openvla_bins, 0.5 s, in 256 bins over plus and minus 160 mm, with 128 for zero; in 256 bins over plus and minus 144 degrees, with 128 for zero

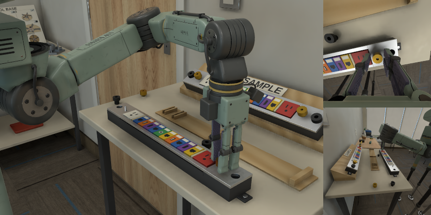R 125 103 692, 3 91 40, 41 36 -84, 33. Base. Camera 438, -2 -92 -40

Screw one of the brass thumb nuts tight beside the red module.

128 129 127 126 80 107 69 128 128 128
